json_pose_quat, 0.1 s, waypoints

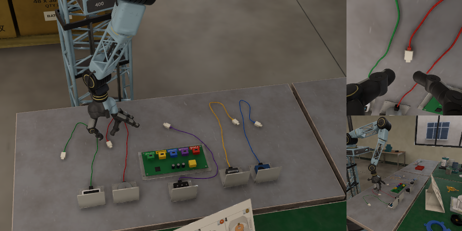R 477 -174 88, 20 -1 -98, -2 100 -1, 30, tips 0 -28 176, 30 125 157, 0 25 178, -30 125 157. Camera 1680 -547 1569, -59 33 -74, 45 89 4
{"arm": {"position": [0.477, -0.174, 0.088], "rotation": [0.101, -0.008, 0.995, -0.004], "gripper": 0.030, "thumb": [0.000, -0.028, 0.176], "index": [0.030, 0.125, 0.157], "middle": [0.000, 0.025, 0.178], "ring": [-0.030, 0.125, 0.157]}}

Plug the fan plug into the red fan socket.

{"arm": {"position": [0.473, -0.170, 0.076], "rotation": [0.104, -0.006, 0.995, -0.002], "index": [0.030, 0.124, 0.157], "middle": [0.000, 0.026, 0.178], "ring": [-0.030, 0.125, 0.156]}}
